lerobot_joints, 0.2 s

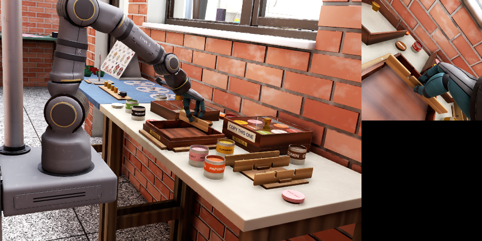R joints 22 -3 31 125 -15 17 20, 481 60 867, 8 0 -100, 100 1 8, 1, tips 13 33 104, 18 46 106, 3 46 105. Torso joints 400. Base. Camera -149 -1016 1175, 46 85 -25, 89 -46 9
{"j1.pos": 22.2, "j2.pos": -2.5, "j3.pos": 30.5, "j4.pos": 124.6, "j5.pos": -14.8, "j6.pos": 16.9, "j7.pos": 20.5, "grip.pos": 1, "thumb_x.pos": 13.2, "thumb_y.pos": 32.6, "thumb_z.pos": 104.1, "index_x.pos": 18.5, "index_y.pos": 45.6, "index_z.pos": 106.0, "middle_x.pos": 3.2, "middle_y.pos": 45.9, "middle_z.pos": 105.1, "t1.pos": 400.4, "forward.pos": 0.0, "left.pos": 0.0, "turn_left.pos": 0.0}

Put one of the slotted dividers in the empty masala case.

{"j1.pos": 22.4, "j2.pos": -2.0, "j3.pos": 30.8, "j4.pos": 125.3, "j5.pos": -16.9, "j6.pos": 15.6, "j7.pos": 21.9, "grip.pos": 0, "thumb_x.pos": 14.8, "thumb_y.pos": 42.9, "thumb_z.pos": 100.3, "index_x.pos": 17.6, "index_y.pos": 39.0, "index_z.pos": 103.7, "middle_x.pos": 3.4, "middle_y.pos": 42.4, "middle_z.pos": 103.3, "t1.pos": 400.4, "forward.pos": 0.0, "left.pos": -0.1, "turn_left.pos": 0.0}
